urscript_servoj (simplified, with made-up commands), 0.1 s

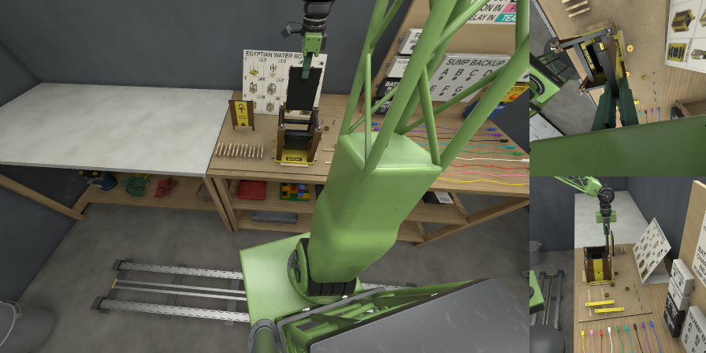R joints 13 9 113 0 58 -84, 615 -125 296, 0 0 -100, 94 -33 0, 8. Torso joints 546. Camera 11 176 599, 57 -15 -81, -25 -97 0
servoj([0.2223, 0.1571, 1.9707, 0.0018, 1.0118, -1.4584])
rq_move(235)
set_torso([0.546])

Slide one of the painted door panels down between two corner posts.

servoj([0.2222, 0.1594, 1.9754, 0.0018, 1.0046, -1.4584])
rq_move(255)
